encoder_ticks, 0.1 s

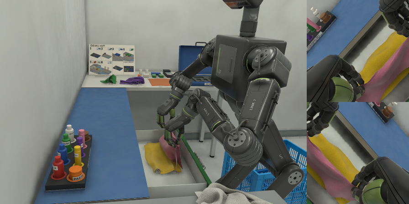R joints 31 39 -68 136 19 -93 63, 308 -92 826, -14 -3 -99, 96 24 -15, 0, tips 16 43 122, 21 57 125, 4 57 124, -13 53 121, -28 55 109. L joints 37 36 -74 134 18 -93 68, 312 72 827, -12 3 -99, -96 24 12, 0, tips 15 -42 123, 20 -56 125, 4 -56 124, -13 -51 122, -28 -53 110. Torso joints 430. Base. Camera 590 987 1321, -18 -93 -32, -98 17 5
2402,2494,1276,3591,2261,992,2765,0,16,43,122,21,57,125,4,57,124,-13,53,121,-28,55,109,2463,2463,1204,3576,2252,988,2817,0,15,-42,123,20,-56,125,4,-56,124,-13,-51,122,-28,-53,110,430,0,0,2048

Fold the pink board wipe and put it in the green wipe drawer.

2399,2501,1271,3579,2244,1024,2753,0,16,45,122,20,54,123,4,57,124,-13,53,121,-28,55,109,2460,2473,1199,3562,2234,1024,2804,0,15,-46,122,21,-51,123,4,-55,124,-13,-51,122,-28,-54,110,430,0,0,2048
